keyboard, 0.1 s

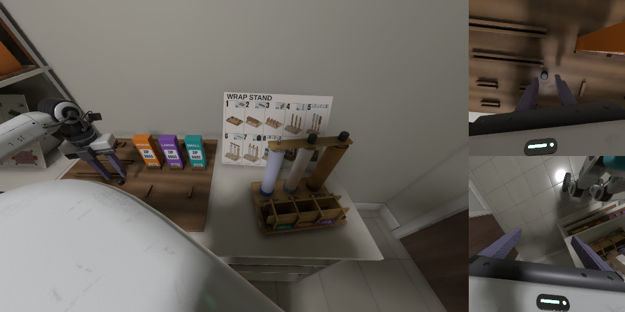R 474 214 -75, 0 100 0, -83 0 56, 128. L -441 460 362, 0 100 0, 97 0 23, 42. Base. Head 34 45. Camera 526, 0 71 71, 100 0 0

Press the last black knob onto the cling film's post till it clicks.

L> a1
